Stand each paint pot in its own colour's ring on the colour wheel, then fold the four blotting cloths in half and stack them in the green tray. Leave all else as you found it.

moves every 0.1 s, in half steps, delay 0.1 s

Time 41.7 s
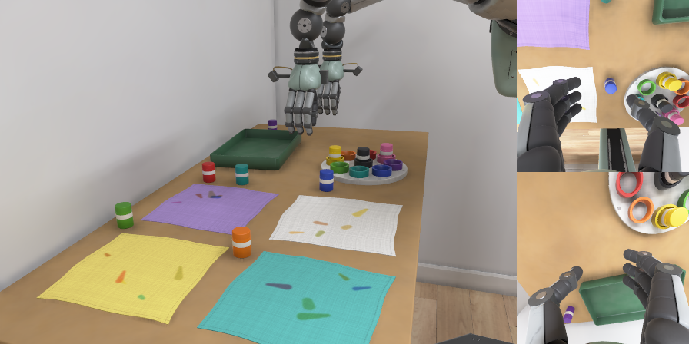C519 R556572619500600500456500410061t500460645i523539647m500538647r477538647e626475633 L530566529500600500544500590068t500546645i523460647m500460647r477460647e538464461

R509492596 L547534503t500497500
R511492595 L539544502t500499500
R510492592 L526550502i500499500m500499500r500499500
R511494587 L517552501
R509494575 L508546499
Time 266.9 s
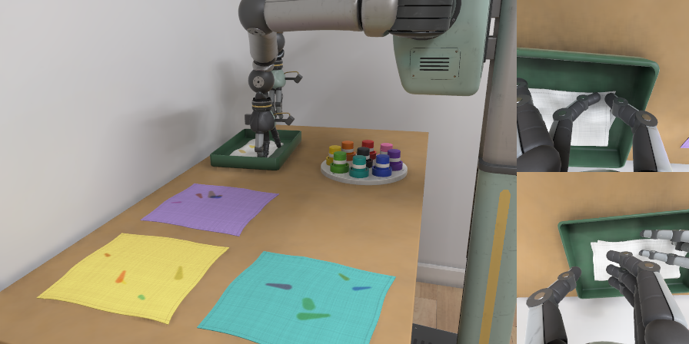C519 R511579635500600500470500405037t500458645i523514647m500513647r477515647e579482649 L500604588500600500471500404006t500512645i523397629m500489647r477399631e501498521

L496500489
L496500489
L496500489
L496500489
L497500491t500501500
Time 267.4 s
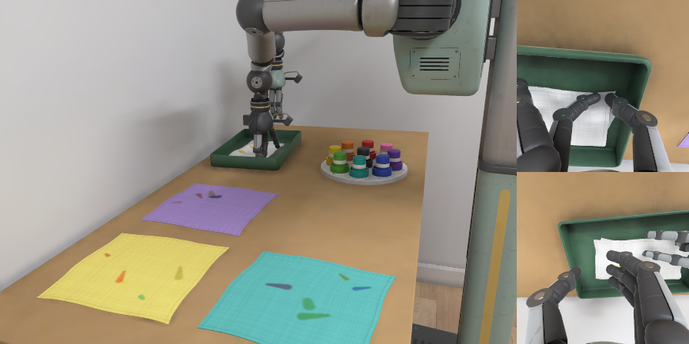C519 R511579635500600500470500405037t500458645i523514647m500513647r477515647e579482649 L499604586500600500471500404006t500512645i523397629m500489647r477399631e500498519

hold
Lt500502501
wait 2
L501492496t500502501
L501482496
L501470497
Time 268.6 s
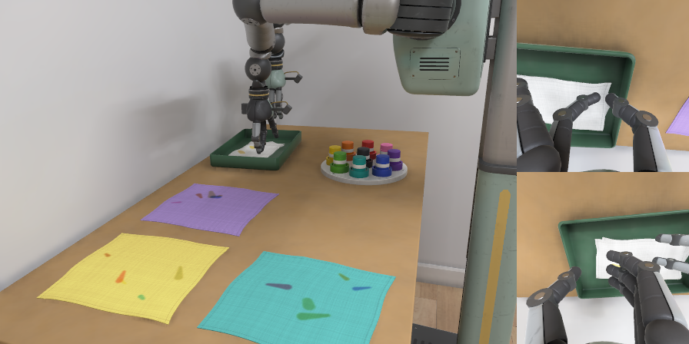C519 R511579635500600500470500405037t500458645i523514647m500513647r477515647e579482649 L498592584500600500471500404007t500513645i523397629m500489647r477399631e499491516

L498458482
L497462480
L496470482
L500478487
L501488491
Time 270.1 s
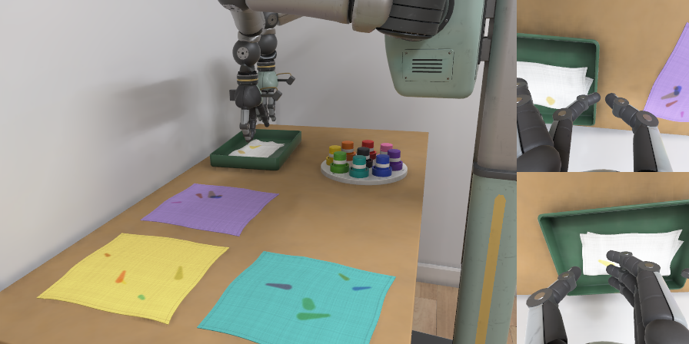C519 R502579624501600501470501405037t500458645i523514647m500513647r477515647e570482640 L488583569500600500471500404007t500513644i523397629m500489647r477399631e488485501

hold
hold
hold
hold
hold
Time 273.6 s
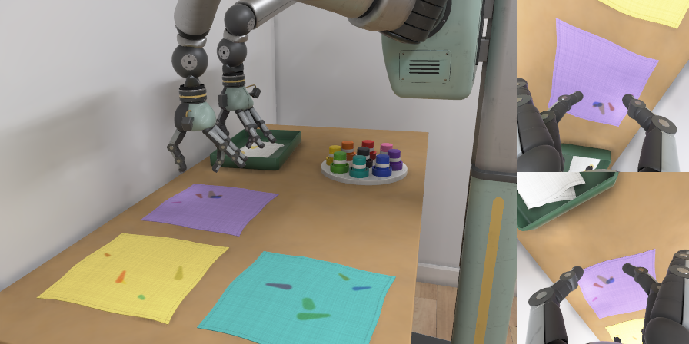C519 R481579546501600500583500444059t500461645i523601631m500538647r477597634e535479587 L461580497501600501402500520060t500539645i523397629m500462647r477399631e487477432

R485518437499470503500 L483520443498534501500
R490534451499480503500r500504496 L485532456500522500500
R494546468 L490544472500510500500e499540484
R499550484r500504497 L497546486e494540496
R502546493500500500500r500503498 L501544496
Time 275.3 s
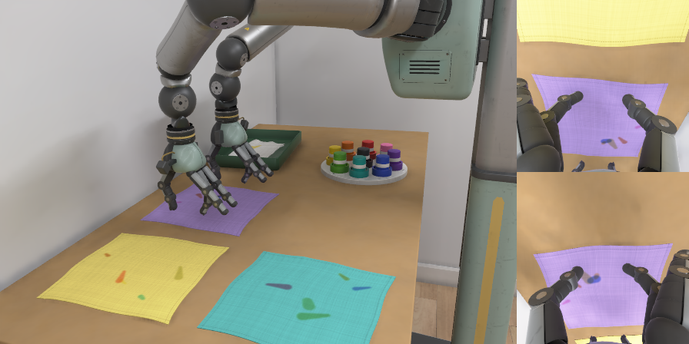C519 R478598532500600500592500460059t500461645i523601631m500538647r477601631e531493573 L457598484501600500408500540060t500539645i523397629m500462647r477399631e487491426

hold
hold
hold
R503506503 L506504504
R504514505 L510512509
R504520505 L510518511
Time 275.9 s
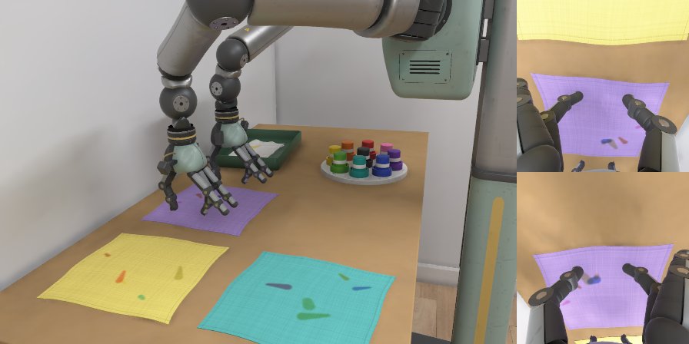C519 R478600532500600500592500460059t500461645i523601631m500538647r477601631e531494574 L458599485501600500408500540060t500539645i523397629m500462647r477399631e487492427

R503522503e499530496 L508522510
R503522501e499534496 L506522506
R503516501e499526496 L503518503e492508509
R504506501 L503508501
hold
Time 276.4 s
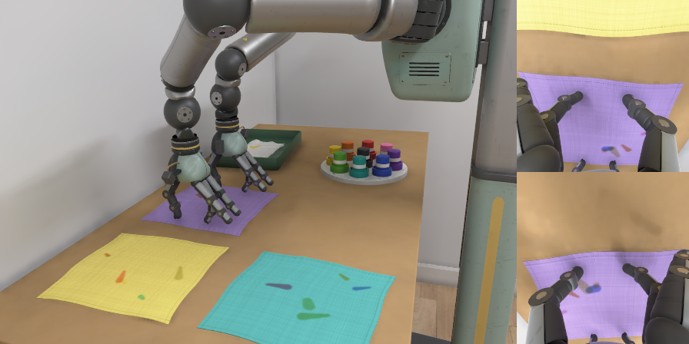C519 R477604532500600500592500460059t500461645i523601631m500538647r477601631e531500574 L458604487500600500408500540060t500539645i523397629m500462647r477399631e486494429

hold
R503498501
hold
R503500501 L503500501
R503502501 L503502501
R503504501 L504502501
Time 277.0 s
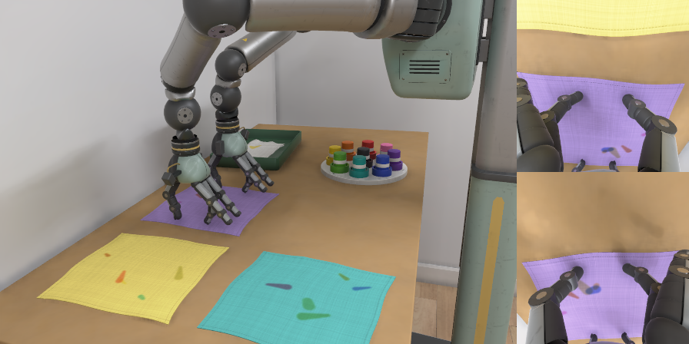C519 R478605533500600500592500460059t500461645i523601631m500538646r477601631e531500574 L458605487501600500408500540060t500539645i523397629m500462647r477399631e486494430

L504504501
hold
hold
Lm500499500
Rm500501501 L502502499
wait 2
Rt500503500i500502498m500497500r500502498 Lt500497500m500503500r500498498
Rt500505500m500495500 Lt500495500m500505500
hold
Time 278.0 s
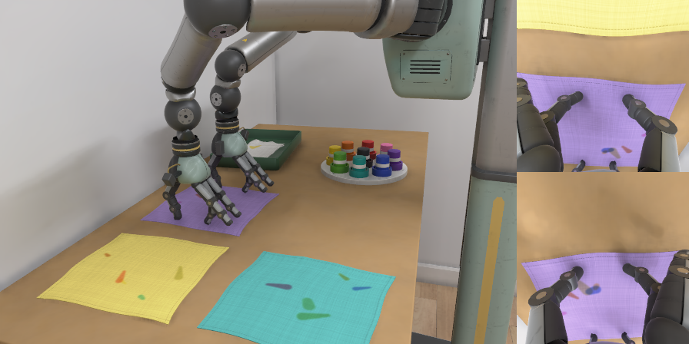C519 R478605533501600500592499460059t500461645i523601631m500538646r477601631e531500573 L458605487500600500408500540059t500539645i523397629m500462646r477399631e486495429

Rt500505500r500502498 L503504501t500495500
Rt500505500 Lt500495500m500505500
Rt500505500 Lm500500501
Rt500505500m500500501 L504502499t500499500m500501500
Rt500505500 Lt500494499i500502502m500509499r500499499
Rt500505500 Lt500489498i500506505m500517497r500502502
R504502501t500506500 L504504499t500485497m500521495r500505504
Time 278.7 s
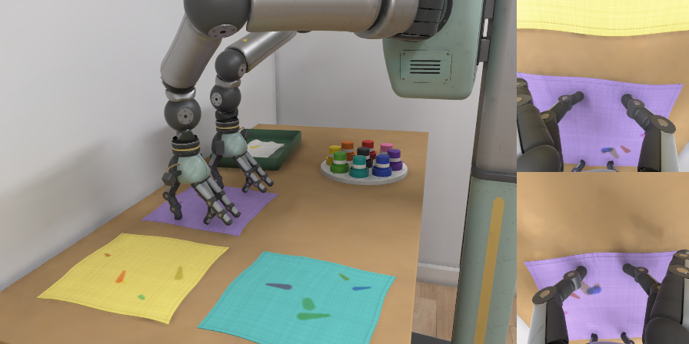C519 R478605533500600500592500460053t500467645i523600631m500538647r477600631e531500573 L458605487500600500408500540052t500537645i523398630m500467646r477400632e486495430

Rt500506500 Lt500484497i500506505m500518496r500507505
Rt500506500 L506502498t500485497i500506505m500513497r500507505
Rt500506500 Lt500487497i500506505m500509498r500507505
R503498501t500506500 L503498501500500500500t500503502i500493494m500492505r500490492
Rt500506500 L501496502t500503503m500493505
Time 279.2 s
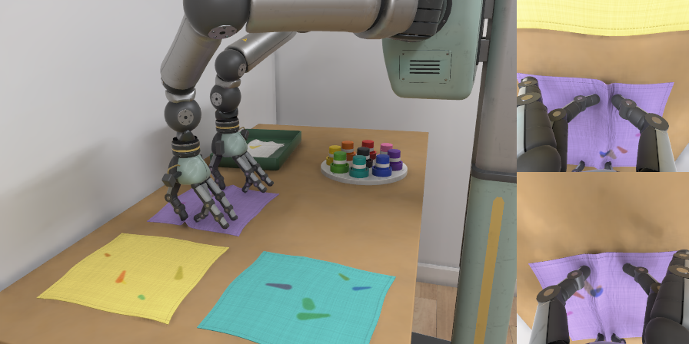C519 R478605533500600500592500460047t500473646i523600631m500538647r477600631e531500573 L458606487500600500408500540012t500519642i523407637m500490641r477409639e486495429

Rt500506500 Lt500501503m500497504
Rt500506499m500500499
Rt500507499 Lt500497501m500503501
Rt500506500 Lt500496500m500504500
Rt500505500 Lt500495500m500505500
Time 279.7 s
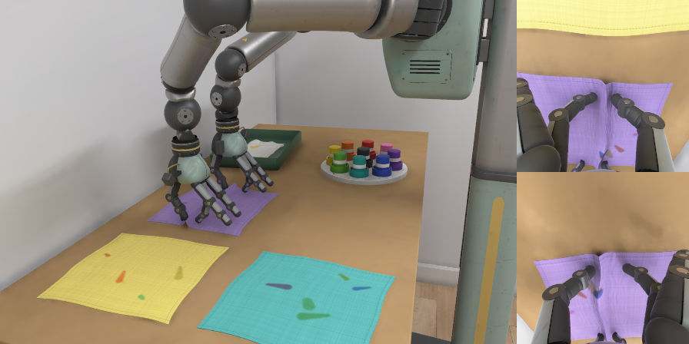C519 R478605533500600500592500460038t500482645i523600631m500538646r477600631e531500573 L458605487500600501408500540019t500521645i523398630m500484647r477398629e486495429

Rt500505500 Lt500495500m500506500
Rt500506500 Lt500495500m500501500
Lt500495500
Rt500505500 Lt500495500
Rt500506500 Lt500494500
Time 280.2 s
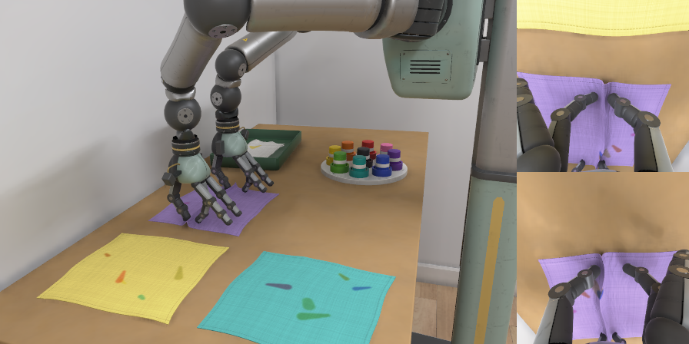C519 R478605533500600500592500460032t500489645i523600631m500538646r477600631e531500573 L458605487500600500408500540013t500515645i523398629m500485647r477398629e486495429

Rt500506500
Rt500506499 Lt500498499m500503499
Rt500506499 Lt500493497i500501501m500511496r500501501
Rt500504498i500502498m500493500r500502498 Lt500489495i500505504m500518493r500504504
Rt500507496i500499501m500485498r500499501 Lt500487494i500506505m500519492r500507506
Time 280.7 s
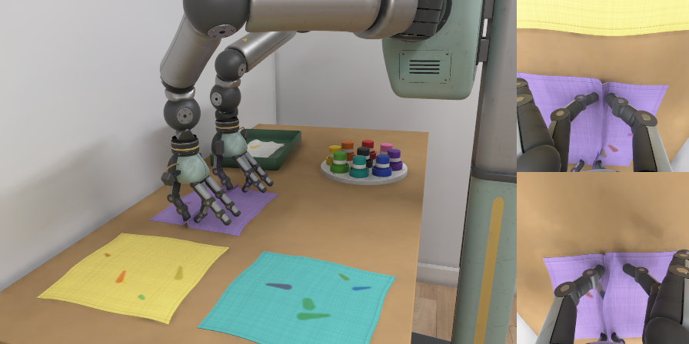C519 R477605533500600500592500460024t500496645i523600631m500538646r477600631e531500573 L458605487500600501408500540003t500511645i523398630m500491645r477398630e486495429

Rt500511494i500496504m500478496r500496504 Lt500489495i500506505r500507506
Rt500511495i500493505m500482496r500493505 Li500506505r500507505
Rt500510497i500493505m500487497r500493505 Lt500488495i500506505r500507505
Ri500493505r500493505 Li500507505r500506504
Rt500507497i500493504m500489497r500493504 Lt500489495i500504503r500506504
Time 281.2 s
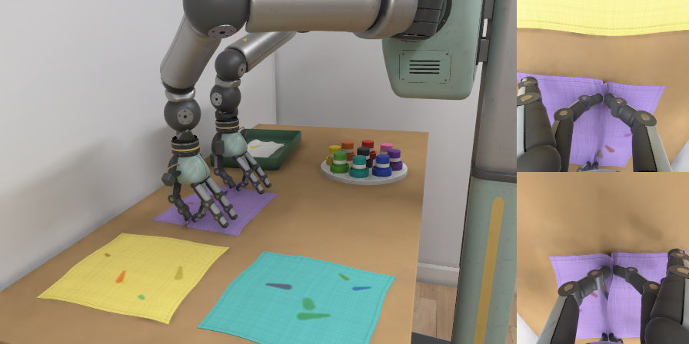C519 R477605533500600500592500460000t500504642i523593637m500522644r477593637e531500573 L458605487500600501408500540000t500510644i523407638m500493645r477409638e486495429

Ri500493504m500488496r500493504 Lt500495497i500499499m500507496r500501500
Ri500494504m500487496r500494504 L504498499t500508500i500493495m500493500r500492494
Ri500493504r500493504 L504494499t500518501i500491493m500481502r500489492
Ri500495503r500495502 L503492501499500498500t500520501m500479502r500488490
Ri500498501r500499501 L503490503i500496496m500485502
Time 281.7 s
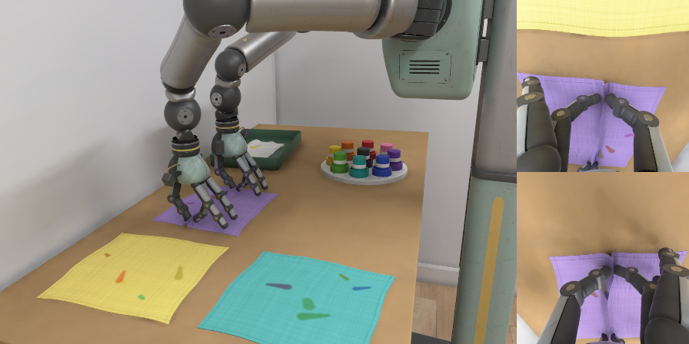C519 R478605533500600500592500460000t500504642i523582644m500522645r477582644e531500573 L458605486500600500408500540020t500519645i523404635m500482646r477404634e486494429

Ri500499500r500498500 L504490501497500499500t500507500i500496496r500495496
L506492498497500499500m500498500
Ri500499500r500499500 L509496497i500494495
Ri500498501r500498501 L511498496499500498500
Ri500497501 L509498497i500496496
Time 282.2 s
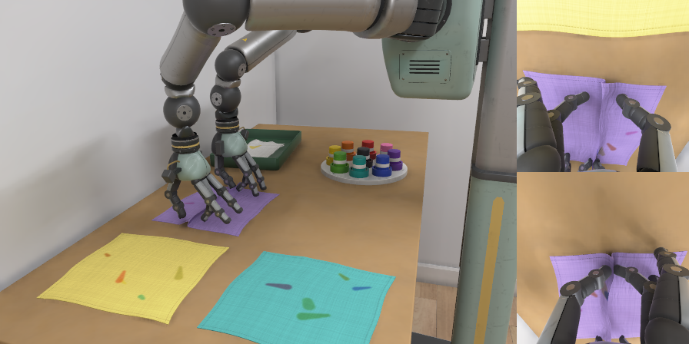C519 R478605533500600500592500460000t500504642i523580644m500522645r477580644e531500573 L460604486502600499408502540040t500529645i523401632m500472646r477397629e486494429

Rr500498501 L509498497499500498500i500498498
L510498499499500498500
L510498499499500498500
L509498497497500499500
L508500497
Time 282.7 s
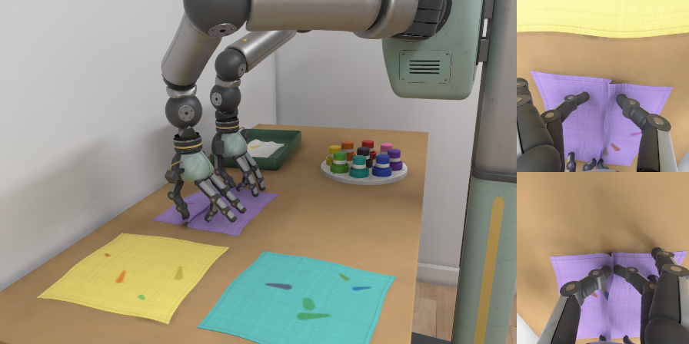C519 R478605533500600500592500460000t500504642i523577645m500522645r477578645e531500573 L461604485504600499408504540040t500529645i523398629m500472646r477397629e486494429

L504500501499500498500
hold
hold
hold
R504496501t500504497i500502499m500488497r500502499
R504494501t500494500i500511494m500491499r500511494
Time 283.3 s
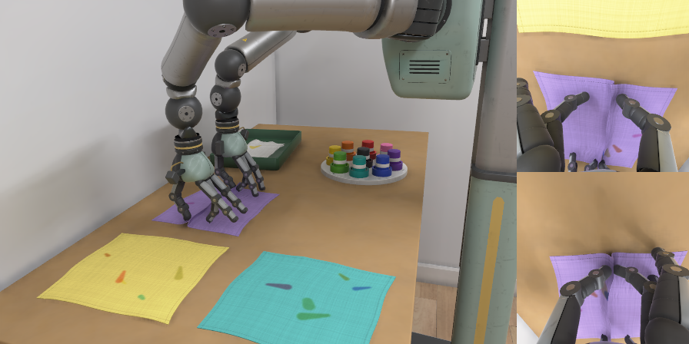C519 R478605533500600500592500460000t500504642i523577645m500522645r477578645e531500574 L462604485505600498408505540040t500529645i523398629m500472646r477397629e486494429

R504494501499500498500t500482502i500521487m500495501r500520488
R506492500t500478503i500518489m500498502r500518489
R509494497t500481502i500512492r500513491
R511496496497500499500t500489501i500507495r500508494
R511498496i500505496
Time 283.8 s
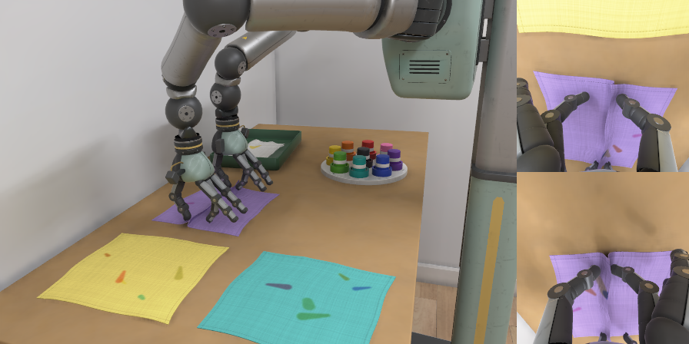C519 R479604532501600500592499460018t500483645i523598633m500518647r477599632e531499574 L462604485505600498408505540040t500529645i523398629m500472646r477397629e486494429

R511498496499500498500
R511498496499500498500r500502498
R511498496i500501499
R512498498499500498500
R514498497r500503497
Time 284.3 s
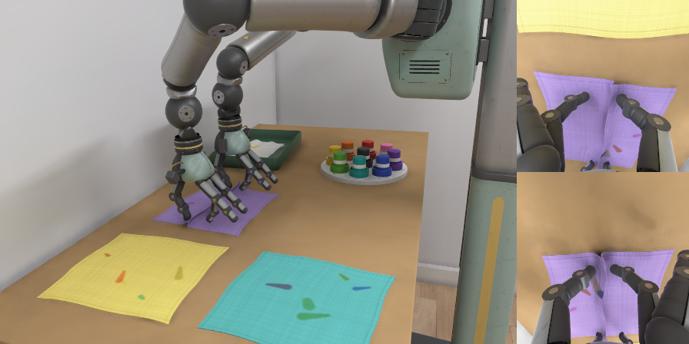C519 R481604531503600499592497460021t500480645i523602629m500518647r477601631e531499575 L462604485505600498408505540040t500529645i523398629m500472646r477397629e486494429

R511500496499500498500
R508502499497500499500
R506502500
R504502501499500498500
hold
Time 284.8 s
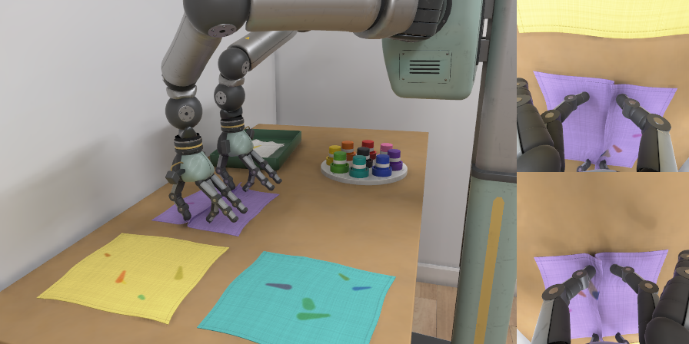C519 R483604530504600498592495460021t500480645i523603629m500518647r477601631e531500575 L462604485505600498408505540040t500529645i523398629m500472646r477397629e486494429

hold
hold
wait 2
R503498503
hold
hold
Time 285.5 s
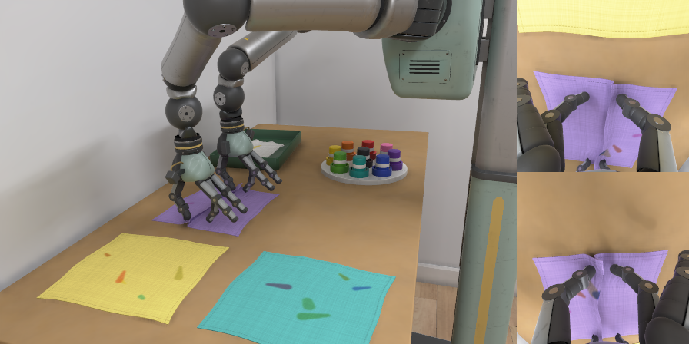C519 R483605530505600498592494460021t500480645i523603629m500518647r477601631e531500575 L462604485505600498408505540040t500529645i523398629m500472646r477397629e486494429

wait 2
R503500501 L502500499
R503502501 L502502499
R504502501 L504504501
R504502501 L504504501
L503502501
L503502501
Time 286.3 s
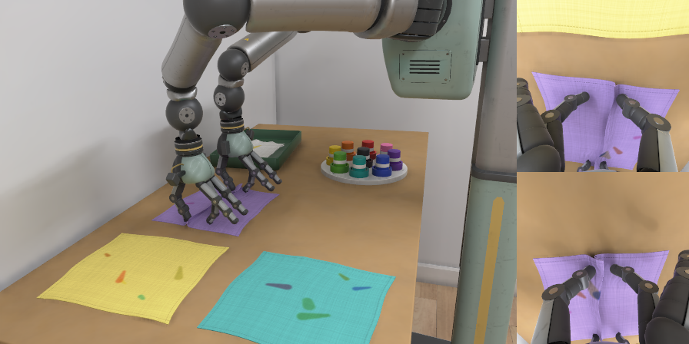C519 R482605530505600498592495460021t500480645i523603629m500518647r477601631e531500575 L462605485505600498408505540040t500529645i523398629m500472646r477397629e486495429

R504502501
hold
Rt500500501
hold
Lt500502501
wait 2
R506502500t500504500m500496500r500502498 L504502501t500497500m500503500
R508502499t500506500m500495500 L506502498t500495500m500504500
R510502499m500494500 L509502497m500504500
R514502497t500507499m500494500 L511502496t500495500m500504500
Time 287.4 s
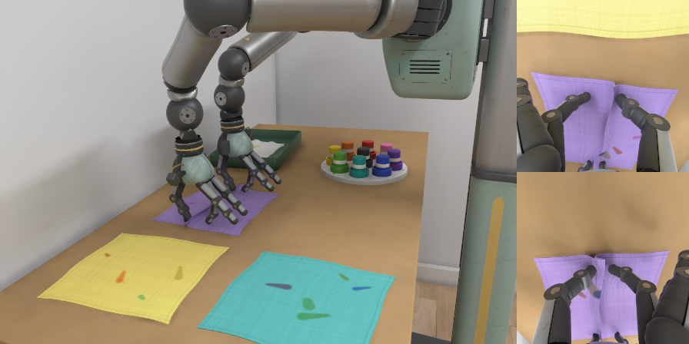C519 R483605530504600498592495460014t500482646i523603629m500514647r477600631e531500575 L462605485504600498408504540036t500529645i523398629m500475646r477397629e486495429

R513502496t500507499m500494500 L513502496m500504500
R513502496t500507499m500494500 L513502496t500494499m500504500
R512500498t500506500m500494500 L513502496m500504500
R510500499t500506500m500494500 L511502496t500494499m500504500
R508502499t500506499m500493499 L511502496t500495500m500504500
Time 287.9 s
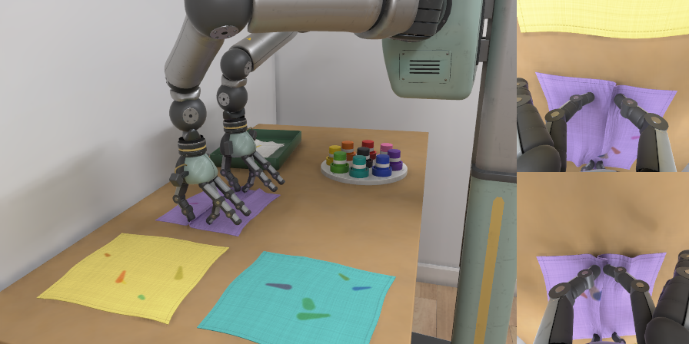C519 R484605530505600498592495460002t500488646i523603629m500507648r477600632e531500576 L464605484504600498408505540027t500526645i523398629m500481646r477397629e487495427

Rt500503499m500495499 L511502496t500495500m500504500
Rt500509497i500498502m500489495r500502498 L511502496t500495500m500504500
R506502500t500514494i500494505m500482490r500499501 L513502496t500494499m500504500
Rt500517492m500477487r500495504 L513502496m500504500
Ri500494505r500493505 L511502496t500494499m500504500
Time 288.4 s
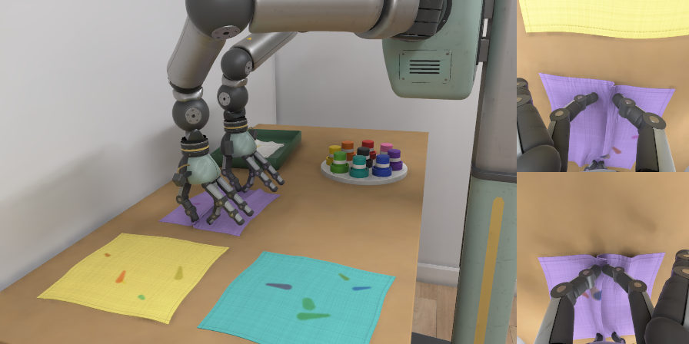C519 R485605529505600498592495460000t500490645i523598633m500506648r477598633e531500576 L466605483504600498408505540018t500523645i523398629m500487646r477397629e487495426

R504502501i500494505r500493505 L509502497m500504500
Ri500493505r500493505 Lt500495500m500504500
Ri500493505m500481489r500493504 Lt500495500m500504500
Ri500494504r500494504 L506502498t500495500m500505500
Ri500494504r500495503 Lt500494499m500505500
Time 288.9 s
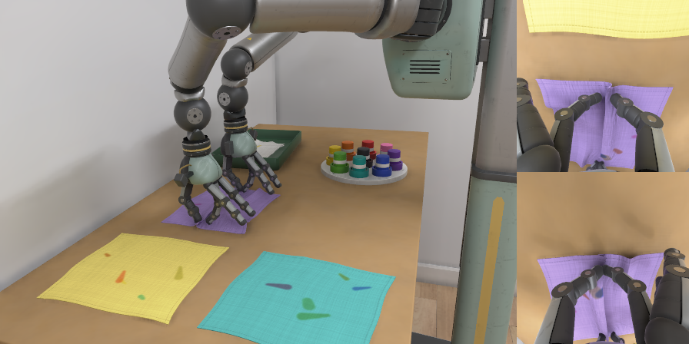C519 R485605529505600498592495460000t500493644i523589640m500504647r477587641e531500576 L466605483504600498408505540010t500520646i523398629m500493646r477397629e487495426

R504502501r500495503 Lt500493499m500505500
Rr500497501 Lm500505500
Ri500499500r500498501 Lt500494500m500505500
Rr500498501 Lt500494500
Rr500497501 Lt500493499
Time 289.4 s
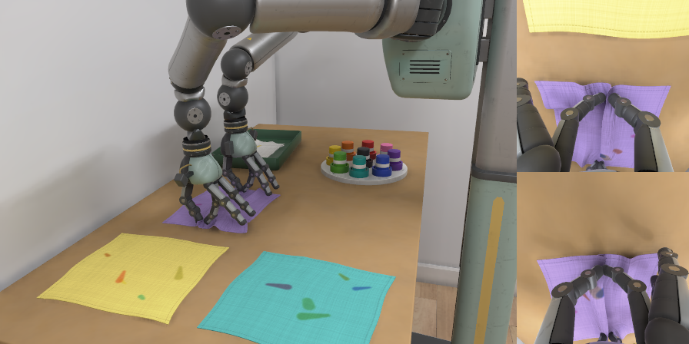C519 R485605529505600498592495460000t500493644i523584642m500504647r477582644e531500576 L466605483504600498408504540002t500517646i523398629m500497648r477397629e487495426

Ri500497501r500498501 Lt500493497i500501501m500509496r500501501
Ri500496502r500498501 Lt500487495i500506505m500517492r500504503
Ri500495502r500498501 Lt500483493m500522488r500507506
Ri500496502 Lt500484493i500506505m500520488r500506505
Ri500497501r500499500 Li500506505r500506505
Rr500499500 Li500507505r500506505
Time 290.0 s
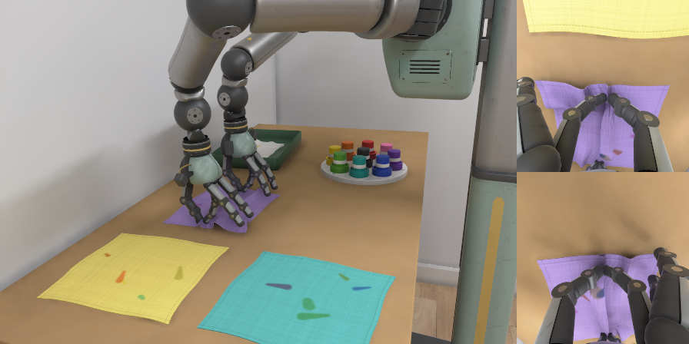C519 R485605529505600498592495460000t500493644i523579645m500504647r477578645e531500576 L466605483504600498408504540000t500516646i523404635m500500647r477403634e487495426

Li500507505r500507505
hold
Rt500510495i500501500m500481490r500501500 L505502496t500485494i500503502m500518490r500501501
Rt500500498i500509496m500494495r500509496 Lt500494496i500497498m500504495r500496497
Rt500485501i500514492m500514500r500519489 Lt500507499i500492494m500483500r500490492
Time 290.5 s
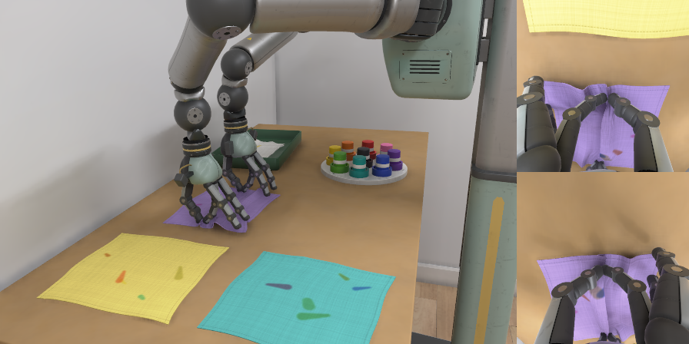C519 R485605529505600498592495460000t500492644i523579645m500504647r477579645e531500576 L466605483504600498408505540000t500516646i523411640m500500647r477412641e487495426

Rt500477501i500520487m500525500r500518488 L506500498t500515499i500488491m500472500r500487489
Rt500476502i500517488m500526501r500513491 Lt500517501i500489491m500470501r500489491
Rt500478500m500516500r500509492 Lt500516500m500482500
Rt500481501 Lt500513500m500493500
Rt500484500 Lt500510500m500499500
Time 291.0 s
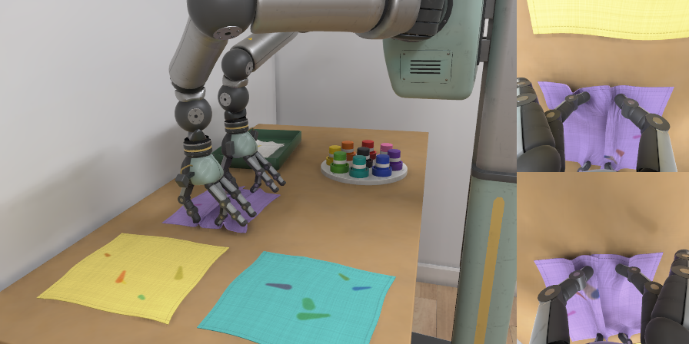C519 R485605529505600498592494460040t500472644i523602630m500529647r477600631e531500576 L467605483505600498408505540043t500531645i523399631m500470646r477398629e487495426

R499502504t500487501r500504496 L499500503
R496502506t500488501r500504496 L495500504t500497500i500499499m500506499r500501501
R492500507t500503501m500493499r500503497 L493500504t500489499i500501501m500515497r500505504
R488500508t500513499i500497502m500482496r500501500 L491500505t500482497i500504503m500523493r500506505
R488502508t500522496i500494505m500472490r500498502 L491500505t500499501i500497497m500494501r500498499
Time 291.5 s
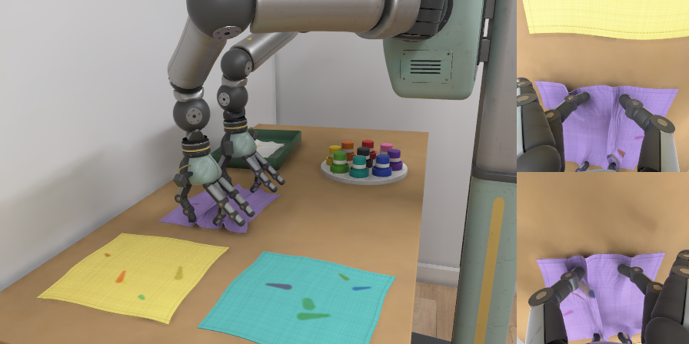C519 R484605530505600498592495460043t500466644i523602630m500527646r477598633e531500575 L465605483505600498408505540033t500530644i523400632m500479645r477400632e487495427

R492500507t500500501i500501499m500507501r500504496 L491498505t500505502
R496500506t500494502 L493498504t500509502i500496496
R494498506t500489503 L493498504t500509502m500494501
R492500507t500489503i500502498m500508502r500503498 L491500505t500508501
R489502506t500490502 L490500508
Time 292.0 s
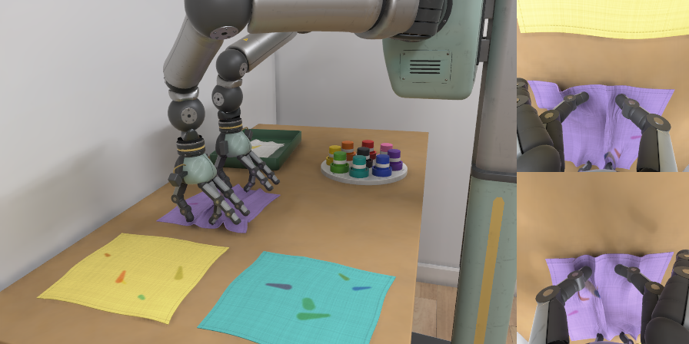C519 R481605531505600498592494460038t500473644i523602630m500528646r477602630e531501574 L463605484505600498408505540042t500530645i523398629m500471646r477398629e486495429

R490502508t500490502 L490500508t500506501
R490502508t500490502 L491502505
R488502508t500489502 L491502503
R488502508 L489502506
R490502508t500490501 L489500506
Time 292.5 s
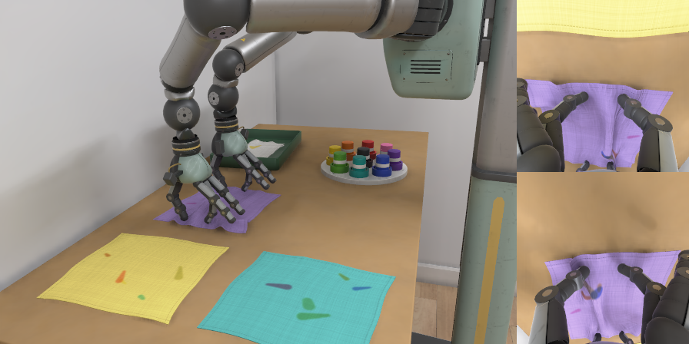C519 R478604532505600498592495460043t500470645i523602629m500530647r477603629e531501572 L460605486505600498408505540044t500532645i523398629m500471646r477398629e485495431

R488502508t500490501 L489500506
R489502510 L489502506
R491500510 L491502505
R492500507 L491500505
R490502508t500494500 L489500506
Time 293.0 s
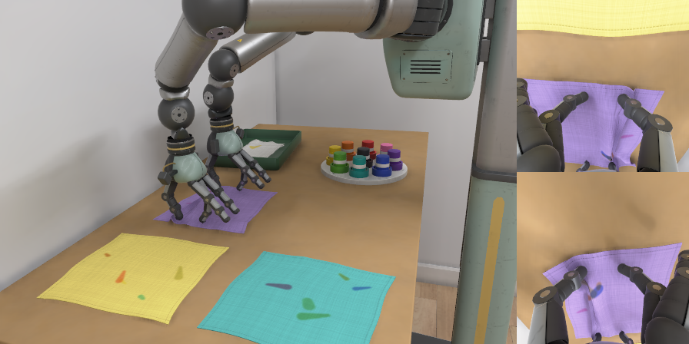C519 R475604533505600498592495460048t500465646i523603629m500530647r477603629e531502570 L457605487505600498408505540044t500532645i523398629m500471646r477398629e484495433

R490502508t500496500 L491500505t500503500
R490500508t500496500 L491500505
R492500507 L489500506
R491500505t500498501 L489500506
R496500506t500502500 L493500504
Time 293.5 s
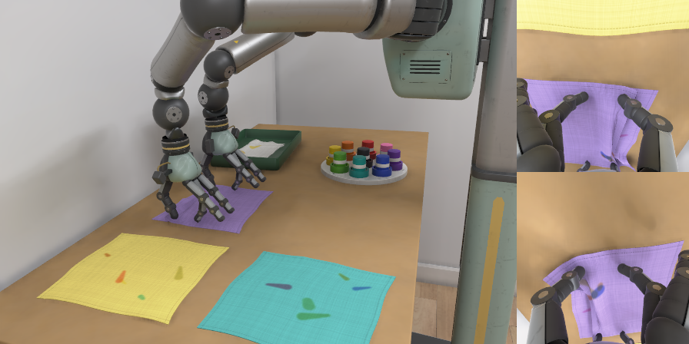C519 R472604535505600498592494460049t500464645i523603629m500530647r477603629e531503567 L454605489505600498408505540044t500532645i523398629m500471646r477398629e483495436

Rt500503500 Lt500504501
Rt500503500
Rt500503500
Rt500503500 L500500500
R504498499t500503500
R503496497498500501500t500504500e503528495 L502496499
R506494500500500500500t500502500e505538496 L503492501
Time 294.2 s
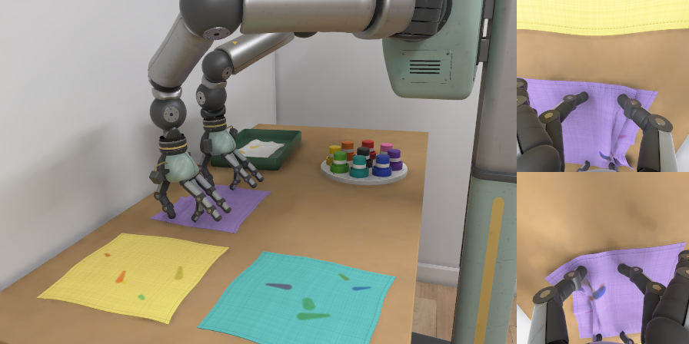C519 R471604535505600498592495460045t500468645i523603629m500530647r477603629e531505566 L453605489505600498408505540044t500532645i523398629m500471646r477398629e483495436

R508492506502498499500e503524495 L503488501501498502500
R508488504503496501500 L507484502501498504500t500499500
R506488500501496504500t500499500 L513486500501496504500t500497499
R507490496502496506500 L517492501501494504500
R506498494501494504500 L517496501501494504500t500498500
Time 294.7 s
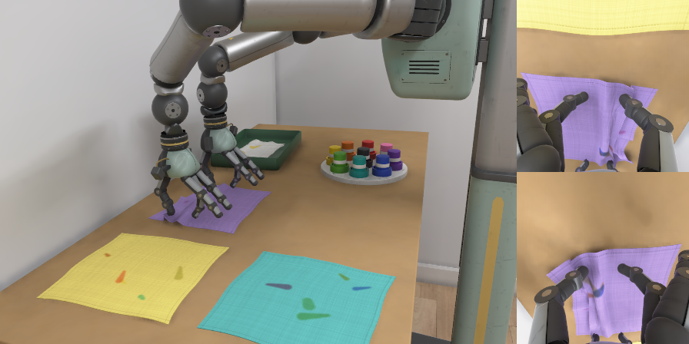C519 R472602535503600499593497463044t500469645i523603629m500530647r477603629e531506569 L454603489503600499407503538045t500533645i523398629m500471646r477398629e484494433

R505504496501494504500 L516500503501496504500t500499500
R504508499 L511506502
R504508501 L509510501501498502500
R504506501 L506508500
R504504501 L504506499
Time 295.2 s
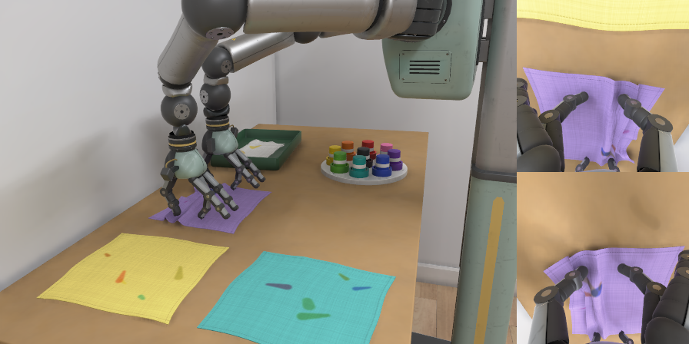C519 R472604534501600500594499465044t500468645i523603629m500530647r477603629e531507569 L457604489500600500406500535044t500532645i523398629m500471646r477398629e485496431

hold
hold
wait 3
L503498503
hold
hold
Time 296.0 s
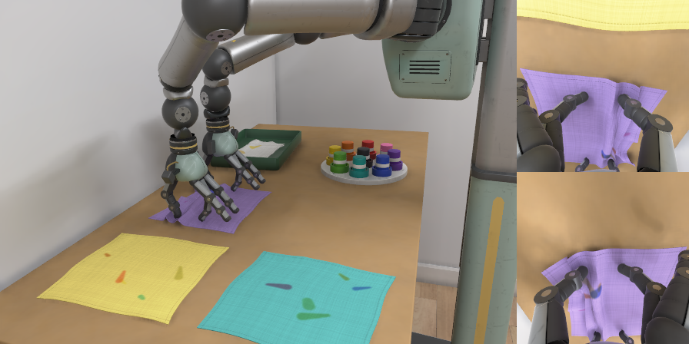C519 R472605534501600500594499465044t500468645i523603629m500530647r477603629e531507569 L457605489500600500406500535044t500532645i523398629m500471646r477398629e485496431

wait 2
R504500501 L503500501
R504502501 L503502501
R503502501 L503504501
R504504501 L502504499
L502506499
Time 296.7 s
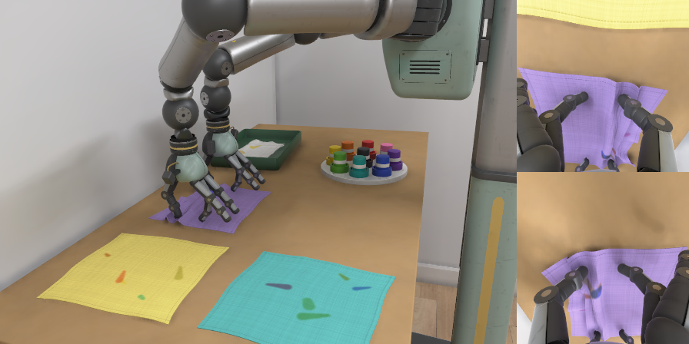C519 R472605534501600500594499465044t500469645i523603629m500530647r477603629e531508569 L457605489500600500406500535044t500532645i523398629m500470646r477398629e485496432

hold
hold
Rt500500499 L504504499
Lm500500501
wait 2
Rm500499500
R506502500501500502500t500503501m500496500 Lt500496500m500504500
R508504499t500507501m500492500 L508504497t500493500m500507500
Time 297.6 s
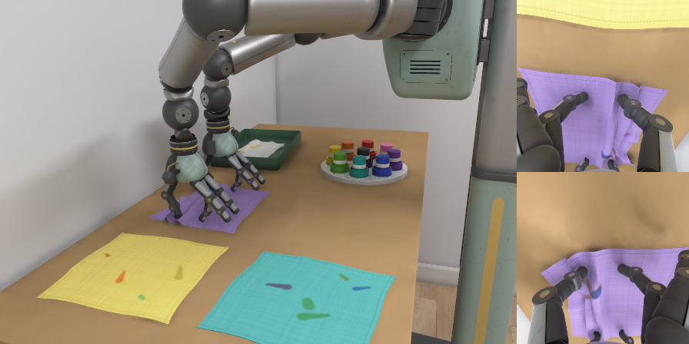C519 R472605534501600500594499465044t500468644i523603629m500530646r477603629e531508569 L457605489500600500406500535044t500532645i523398629m500470646r477398629e485496432

R510504499501500504500t500510500m500489500 L509504497t500489500m500510500
R510504499t500500499m500488500 L509504497t500488500m500511500
R508504499501500502500t500509497i500498501m500486496r500498501 L508504497t500488500m500505500
R506504500501500502500t500521493i500495504m500470487r500495504 L506504498t500495499
R506504500t500531487i500494505m500459476r500494505 L506504498t500487495i500502502m500522492r500503503
